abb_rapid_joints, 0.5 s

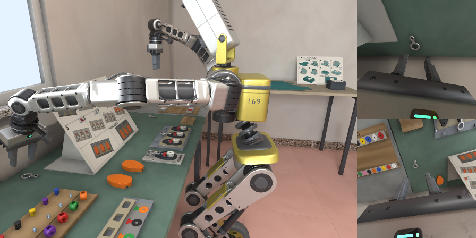R joints 142 57 -112 99 -59 108 46, 380 -295 288, 0 1 -100, 9 100 1, 44. L joints 99 33 -120 33 -53 62 151, 669 374 74, 37 -15 -92, 38 93 0, 43. Torso joints 288. Base. Camera 104 984 425, 12 -94 -31, -99 -12 0
T_ROB_R: MoveAbsJ [141.8,56.9,-111.9,98.5,-59.1,108.0,46.4], vmax, fine, tool0;
T_ROB_R: g_MoveTo 43.8;
T_ROB_L: MoveAbsJ [99.0,33.3,-120.3,33.3,-52.9,62.0,150.6], vmax, fine, tool0;
T_ROB_L: g_MoveTo 42.9;
Set_torso [287.9];
Set_base [0.0,0.0,0.0];

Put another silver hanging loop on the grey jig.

T_ROB_R: MoveAbsJ [143.9,56.1,-113.5,90.0,-60.8,112.5,38.7], vmax, fine, tool0;
T_ROB_L: MoveAbsJ [94.8,30.6,-120.3,31.2,-52.8,57.0,153.9], vmax, fine, tool0;
Set_base [-0.1,0.0,0.0];
